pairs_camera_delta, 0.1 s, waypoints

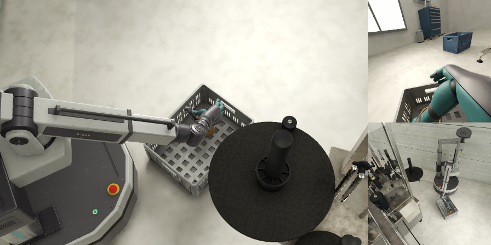R 92 -65 2018, -23 -29 93, 92 -38 11, 93, tips 15 -10 122, 21 103 119, 4 105 123, -13 106 119, -29 101 99. Camera 2080, -7 -42 -90

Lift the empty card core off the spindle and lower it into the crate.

done
